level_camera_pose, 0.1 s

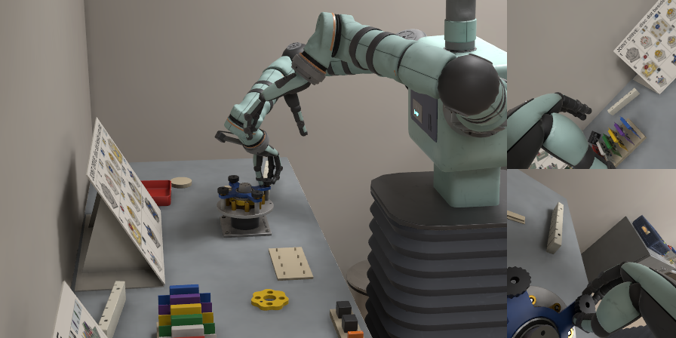R 35 744 1983, 1 100 0, 67 0 75, 22, tips 13 22 104, 19 57 106, 4 56 105. L 43 455 1465, 0 100 0, 99 0 11, 81, tips 13 10 103, 18 -89 104, 3 -90 105. Base. Camera 859, 0 34 94, 100 0 0
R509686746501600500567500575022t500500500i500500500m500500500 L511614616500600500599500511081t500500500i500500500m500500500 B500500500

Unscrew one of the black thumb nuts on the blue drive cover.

R509686746500600500583500556024t501500500i500502499m500502499
